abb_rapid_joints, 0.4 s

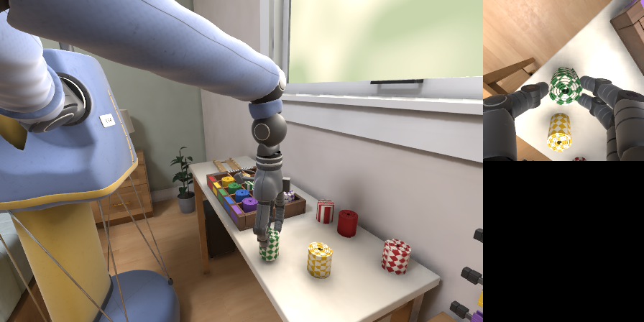R joints 122 61 -129 116 -74 8 80, 648 -442 78, 0 0 -100, 49 87 0, 45, tips 0 -34 176, 15 33 178, -15 34 178. Torso joints 586. Base. Camera 530 -929 434, 11 94 -31, 99 -12 -3
MoveAbsJ [122.2,61.0,-129.2,116.3,-74.2,8.5,80.4], vmax, fine, tool0;
g_MoveTo 44.8;
Set_thumb [0.0,-33.9,176.4];
Set_index [15.2,33.3,178.1];
Set_middle [-15.2,33.5,178.1];
Set_torso [586.3];
Set_base [0.0,0.0,0.0];

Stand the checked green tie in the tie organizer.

MoveAbsJ [127.1,58.1,-127.5,116.6,-77.4,14.1,83.0], vmax, fine, tool0;
g_MoveTo 29.8;
Set_thumb [0.0,-21.9,173.4];
Set_index [15.2,23.4,176.1];
Set_middle [-15.2,23.6,176.1];
